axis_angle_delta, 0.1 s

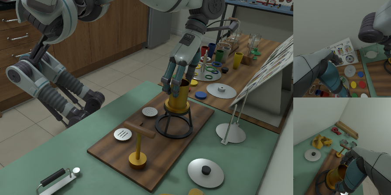R 707 -421 182, -1 1 -100, -44 -90 0, 68, tips 21 14 153, 34 102 155, 9 104 155. L 684 -120 343, 0 0 -100, -100 0 0, 119, tips 22 14 152, 30 -130 154, 6 -130 154. Camera 740 -1087 556, -17 82 -55, 97 24 6

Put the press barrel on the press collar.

right position: -0.1 0.0 0.1; rotation: 0.01 -0.03 1.00 25.4; gripper: 7.0; thumb: 0.0 -0.2 0.0; index: 0.0 0.1 0.0; middle: 0.0 -0.1 0.0
left position: -0.1 0.0 0.0; rotation: 0.67 -0.72 0.18 0.1
